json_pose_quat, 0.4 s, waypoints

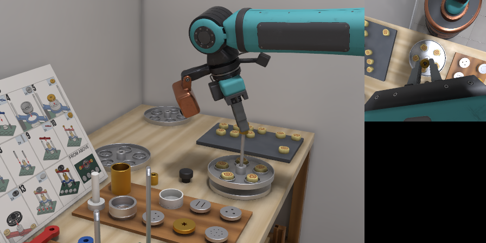R 524 -280 157, -34 -5 -94, -14 99 0, 21. Camera 623 743 536, 3 -94 -35, -100 -4 2
{"arm": {"position": [0.524, -0.280, 0.157], "rotation": [0.172, 0.069, -0.983, 0.012], "gripper": 0.021}}

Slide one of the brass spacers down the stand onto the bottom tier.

{"arm": {"position": [0.524, -0.280, 0.103], "gripper": 0.016}}
